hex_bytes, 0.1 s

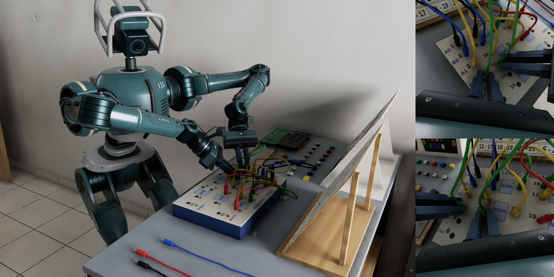R 87 538 1088, 74 67 -7, -7 -2 -100, 11. L 123 534 1140, 11 72 -69, -99 2 -15, 11. Base. Camera 600, 0 36 93, 100 0 0

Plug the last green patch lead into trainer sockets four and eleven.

7FA7FF805800800800FF97F37FF80D800800800FEF800800800
